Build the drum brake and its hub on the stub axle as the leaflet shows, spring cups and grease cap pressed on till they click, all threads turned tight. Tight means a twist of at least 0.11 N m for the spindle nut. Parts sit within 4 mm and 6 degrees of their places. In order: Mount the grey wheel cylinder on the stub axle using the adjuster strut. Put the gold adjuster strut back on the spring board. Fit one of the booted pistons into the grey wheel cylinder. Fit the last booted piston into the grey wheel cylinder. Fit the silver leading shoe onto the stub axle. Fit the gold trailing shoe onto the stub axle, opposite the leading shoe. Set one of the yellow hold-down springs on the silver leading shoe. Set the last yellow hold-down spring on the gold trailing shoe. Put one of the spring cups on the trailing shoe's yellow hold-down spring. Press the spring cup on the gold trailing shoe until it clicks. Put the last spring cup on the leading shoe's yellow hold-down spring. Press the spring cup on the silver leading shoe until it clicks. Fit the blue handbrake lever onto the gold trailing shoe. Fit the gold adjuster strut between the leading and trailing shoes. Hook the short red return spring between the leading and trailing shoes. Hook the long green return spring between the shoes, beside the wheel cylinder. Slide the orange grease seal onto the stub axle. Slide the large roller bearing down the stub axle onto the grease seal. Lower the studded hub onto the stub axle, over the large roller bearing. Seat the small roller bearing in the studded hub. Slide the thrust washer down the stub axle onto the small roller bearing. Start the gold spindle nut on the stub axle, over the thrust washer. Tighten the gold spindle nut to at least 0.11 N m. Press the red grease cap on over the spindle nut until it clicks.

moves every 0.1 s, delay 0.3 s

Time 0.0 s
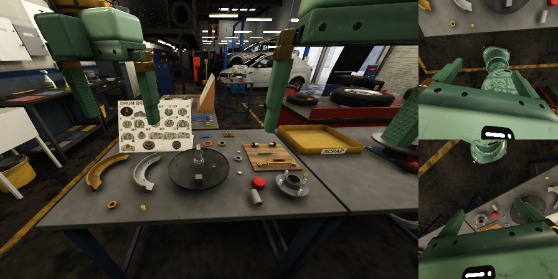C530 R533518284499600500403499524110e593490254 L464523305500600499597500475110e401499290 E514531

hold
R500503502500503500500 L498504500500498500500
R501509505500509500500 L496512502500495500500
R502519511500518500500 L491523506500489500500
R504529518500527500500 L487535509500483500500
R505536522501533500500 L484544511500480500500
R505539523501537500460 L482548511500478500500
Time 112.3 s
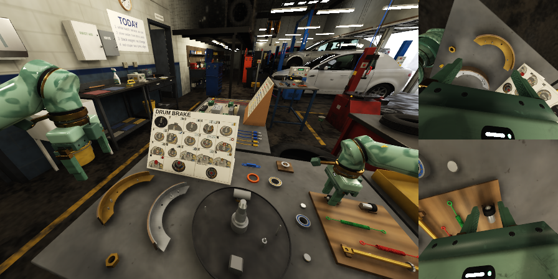C530 R612614335500600500529500596042e613538266 L418568329500600500490500599110e373540279 E514531

hold
hold
hold
hold
hold
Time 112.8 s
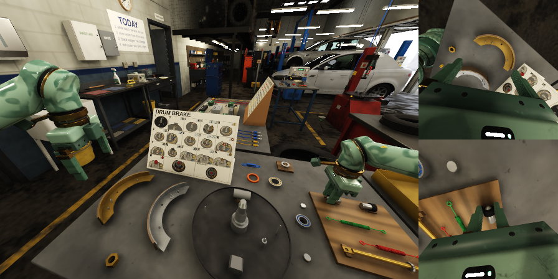C530 R612615335500600500529500596025e613538266 L418568329500600500490500599110e373540279 E514531

R500493500
R499485500
R494476499
R486471499
R471475500
R457480500
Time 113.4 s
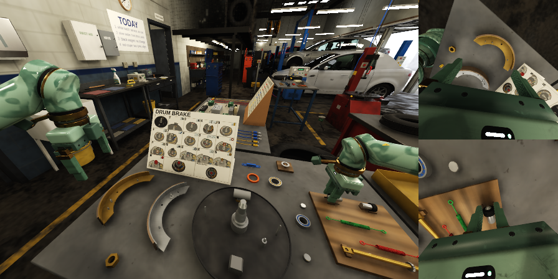C530 R612612335500600500529500596025e613537266 L418568329500600500490500599110e373540279 E514531

R448485500
R443488500500499500500
R441489500
R442489499
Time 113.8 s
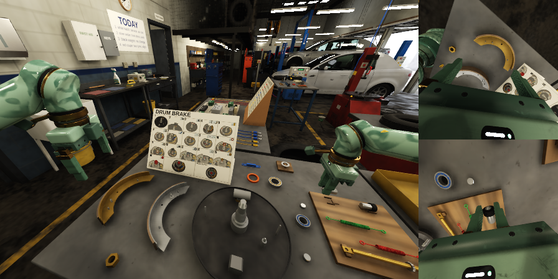C530 R600601335500600500529500596025e612530266 L418568329500600500490500599110e373540279 E514531

R442490499
R441489500
R441489500
R441489499
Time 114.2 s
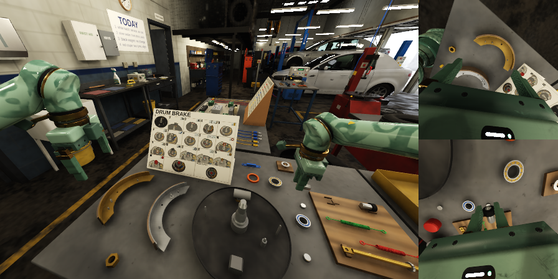C530 R575596335501600500528500596025e604526272 L418568329500600500490500599110e373540279 E514531

R441489499500499501500
R441491500
R441494500
R443497500501500500500
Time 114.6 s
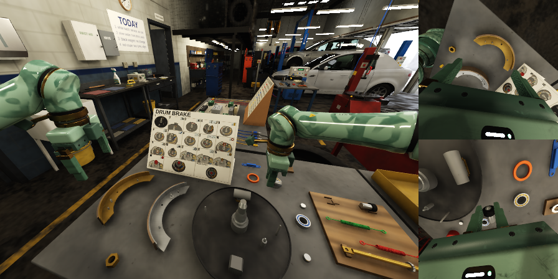C530 R549592335501600499528500596025e590523279 L418568329500600500490500599110e373540279 E514531

R449503499
R461510499
R476513500
R490511500
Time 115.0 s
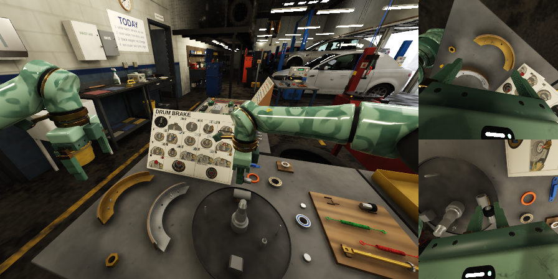C530 R523589335500600499527501596025e572523285 L418568329500600500490500599110e373540279 E514531

R498506499
R500501499500499500500
hold
hold
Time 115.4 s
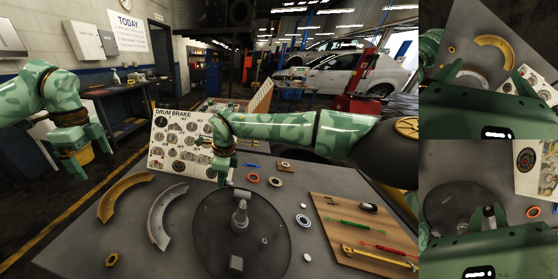C530 R511594335500600500527500596025e563527287 L418568329500600500490500599110e373540279 E514531

hold
hold
hold
R502503498
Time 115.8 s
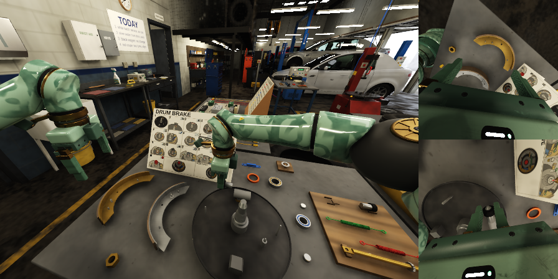C530 R511594335500600500527500596025e562527287 L418568329500600500490500599110e373540279 E514531

R503508497
R503514497
R501517499
R501517499
R502513499
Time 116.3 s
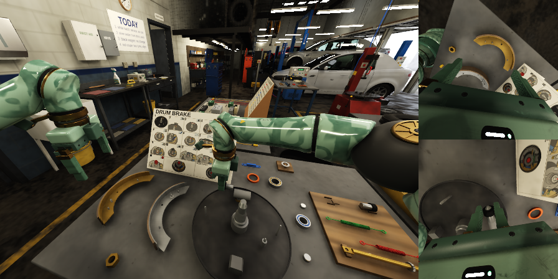C530 R512597335500600500527500596025e563528287 L418568329500600500490500599110e373540279 E514531

R505507498
R507502497
R511500496
R516500495
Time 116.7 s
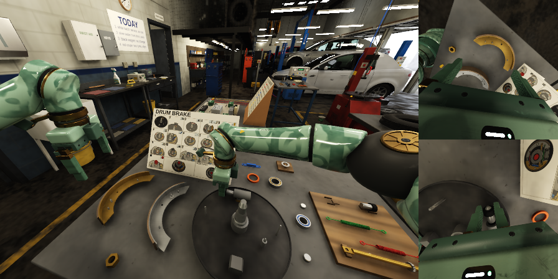C530 R513604334501600500527500596025e564532288 L418568329500600500490500599110e373540279 E514531

R521501494
R521501494499501498490
R517502495
R513503496
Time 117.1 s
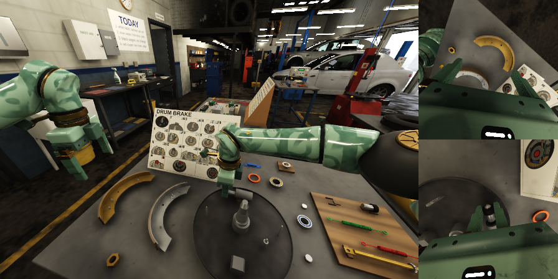C530 R516603333499600501526500597026e569531287 L418568329500600500490500599110e374540278 E514531

hold
hold
hold
hold
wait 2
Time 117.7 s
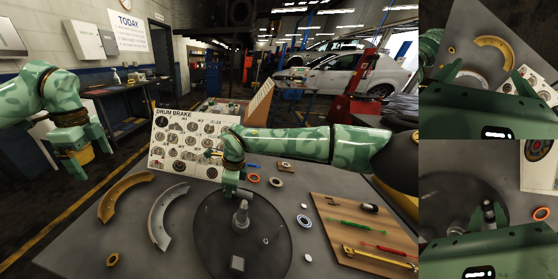C530 R518603333498600501526499597025e573531287 L418568329500600500490500599110e374540278 E514531

hold
R508502498
R505501499
R502501500
R499500501
R496499501
R493498501
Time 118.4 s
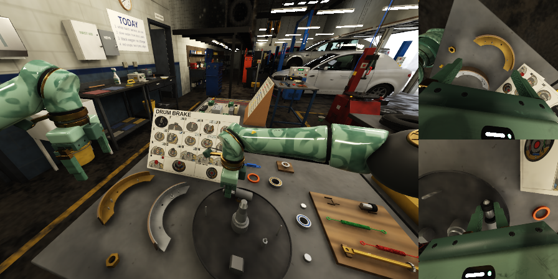C530 R517603333499600500527500596025e571531287 L418568329500600500490500599110e373540278 E514531

R494498501
hold
hold
hold
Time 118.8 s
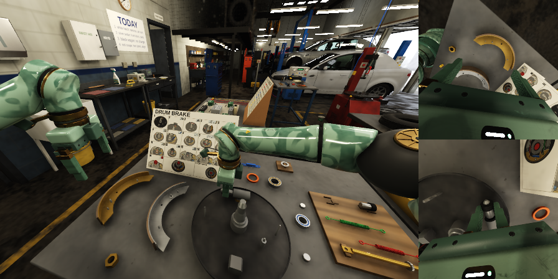C530 R515603334501600500527500596025e567531287 L418568329500600500490500599110e373540279 E514531

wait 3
R501499499499500497500
R502499499498500495500
R501499499498500493500
R502499499499500493500
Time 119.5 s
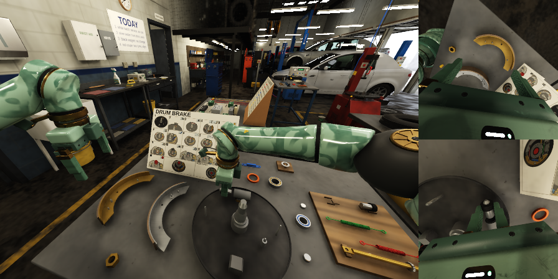C530 R515603334501600500527500596025e566531288 L418568329500600500490500599110e373540279 E514531

R503498499
R504499498500500499500
R505499498
R505499498
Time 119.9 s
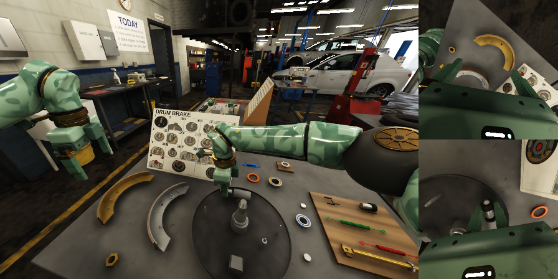C530 R515603334510599497527500596025e561530288 L418568329500600500490500599110e373540279 E514531

R503499499
hold
hold
hold
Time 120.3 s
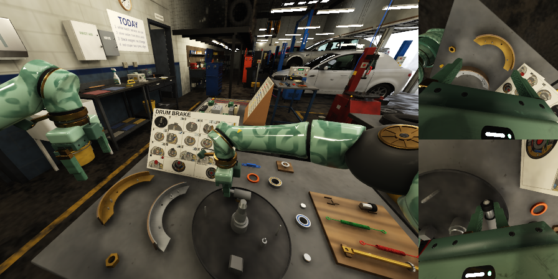C530 R517602333510599497527500596025e562529288 L418568329500600500490500599110e373540279 E514531

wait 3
R503500499
R505500498
R506499498
R505499498
